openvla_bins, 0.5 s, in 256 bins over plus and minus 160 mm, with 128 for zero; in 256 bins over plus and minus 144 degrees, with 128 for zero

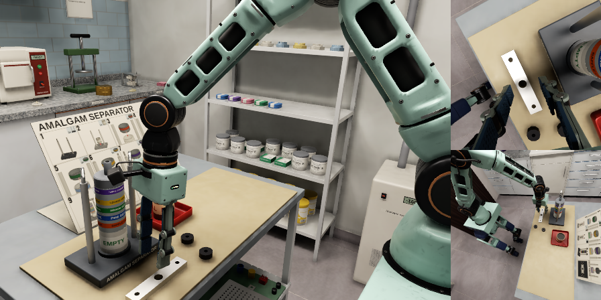R -142 200 681, -11 96 26, -72 -26 64, 50. Base. Camera 502, 4 -94 -33

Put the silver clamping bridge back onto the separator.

134 133 127 132 122 123 92 128 128 128
